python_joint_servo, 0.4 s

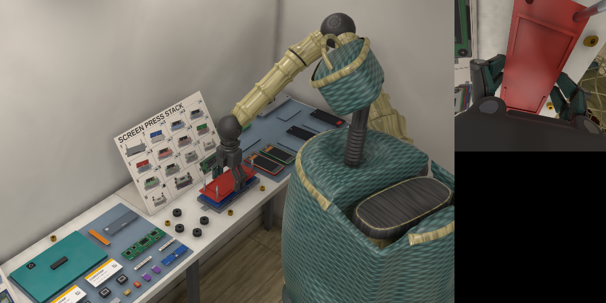R joints 119 17 51 119 104 52 159, 580 37 45, 0 0 -100, -95 -31 0, 92. Torso joints 644. Base. Camera -717 854 1306, 68 -43 -59, -52 -85 1
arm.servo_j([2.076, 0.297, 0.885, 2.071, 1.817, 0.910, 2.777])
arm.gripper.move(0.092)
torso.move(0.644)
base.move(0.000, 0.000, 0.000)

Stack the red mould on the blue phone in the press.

arm.servo_j([2.066, 0.292, 0.877, 2.069, 1.801, 0.899, 2.787])
arm.gripper.move(0.080)
